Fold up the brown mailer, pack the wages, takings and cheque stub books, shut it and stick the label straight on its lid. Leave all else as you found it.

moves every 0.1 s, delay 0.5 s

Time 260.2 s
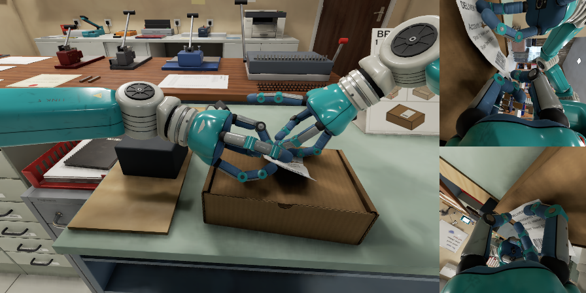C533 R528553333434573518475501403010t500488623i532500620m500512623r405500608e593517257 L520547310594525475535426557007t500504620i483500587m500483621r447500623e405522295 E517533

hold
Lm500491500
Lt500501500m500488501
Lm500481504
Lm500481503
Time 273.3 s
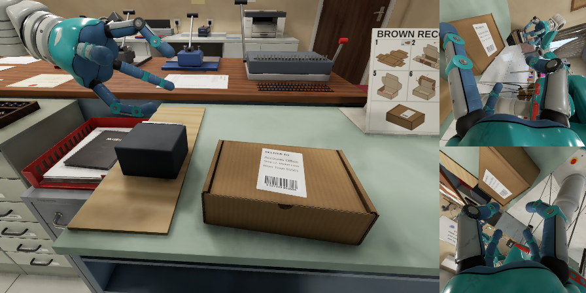C533 R566528297433572517475499403060t500463623i537500623m500536623r463500623e629511223 L479520319593531482536414536060t500537623i593500611m500463623r403500608e373499284 E517533

done
